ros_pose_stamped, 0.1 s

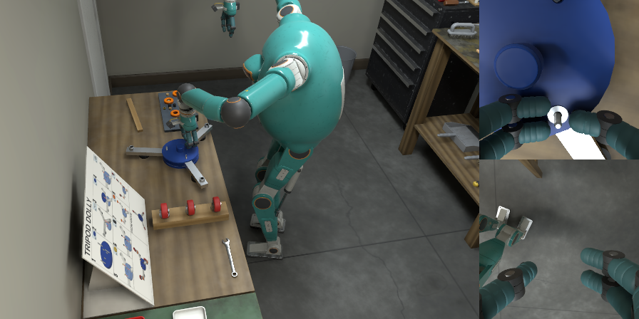R 307 -310 210, 0 0 -100, 47 -88 0, 40, tips 0 -29 145, 12 28 146, -12 28 146. L 369 319 32, 1 -3 -100, 56 -83 3, 14, tips 0 17 129, 12 -15 130, -12 -14 130. Base. Camera 46 1694 1187, 6 -75 -66, -99 -13 5
right_pose: {position: {x: 0.3072, y: -0.3101, z: 0.2100}, orientation: {x: -0.970, y: -0.242, z: -0.001, w: 0.002}}
right_gripper: {position: 0.0396}
right_thumb: {thumb_x: 0.0000, thumb_y: -0.0290, thumb_z: 0.1453}
right_index: {index_x: 0.0115, index_y: 0.0277, index_z: 0.1465}
right_middle: {middle_x: -0.0115, middle_y: 0.0277, middle_z: 0.1463}
left_pose: {position: {x: 0.3690, y: 0.3193, z: 0.0322}, orientation: {x: 0.956, y: 0.294, z: 0.003, w: 0.015}}
left_gripper: {position: 0.0141}
left_thumb: {thumb_x: 0.0000, thumb_y: 0.0166, thumb_z: 0.1291}
left_index: {index_x: 0.0115, index_y: -0.0148, index_z: 0.1299}
left_middle: {middle_x: -0.0115, middle_y: -0.0143, middle_z: 0.1300}
base: {forward: 0.0000, left: 0.0000, turn_left: 0.000}

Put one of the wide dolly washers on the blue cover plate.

right_gripper: {position: 0.0393}
right_thumb: {thumb_x: 0.0000, thumb_y: -0.0291, thumb_z: 0.1452}
right_index: {index_x: 0.0115, index_y: 0.0275, index_z: 0.1464}
right_middle: {middle_x: -0.0115, middle_y: 0.0283, middle_z: 0.1463}
left_pose: {position: {x: 0.3690, y: 0.3193, z: 0.0321}, orientation: {x: 0.956, y: 0.294, z: 0.003, w: 0.015}}
left_gripper: {position: 0.0258}
left_thumb: {thumb_x: 0.0000, thumb_y: 0.0218, thumb_z: 0.1294}
left_index: {index_x: 0.0115, index_y: -0.0209, index_z: 0.1304}
left_middle: {middle_x: -0.0115, middle_y: -0.0208, middle_z: 0.1302}
